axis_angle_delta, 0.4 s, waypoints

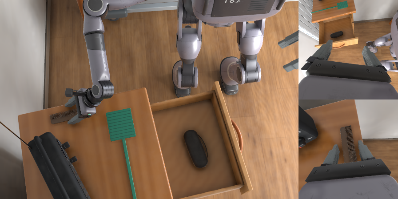R 451 -665 154, 11 -68 -72, -99 -16 0, 60. L 389 89 393, 11 -74 -66, -96 10 -28, 94. Camera 938 -373 1536, -35 1 -94, 7 100 -2

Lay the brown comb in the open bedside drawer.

right position: -0.1 0.1 -0.4; rotation: 0.94 0.34 -0.02 0.6; gripper: 3.4
left position: 0.0 -0.1 0.0
